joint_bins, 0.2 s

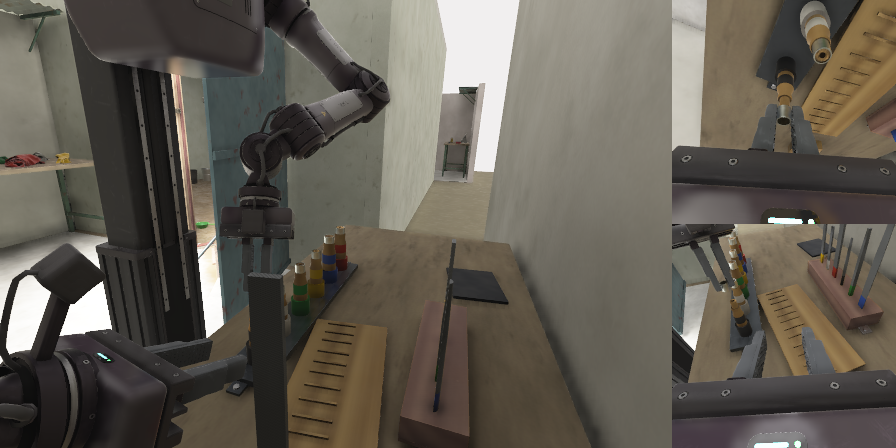R joints 31 75 -97 82 2 58 29, 305 -295 161, 16 91 -37, 98 -18 0, 38. L joints 47 17 -108 106 -35 -50 -100, 224 -101 137, 13 -37 -92, 94 34 0, 15. Torso joints 932. Base. Camera 505 -512 379, -33 90 -28, 94 34 2

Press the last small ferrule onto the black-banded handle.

128 128 128 128 128 128 128 87 127 123 129 120 128 130 127 0 128 128 128 128
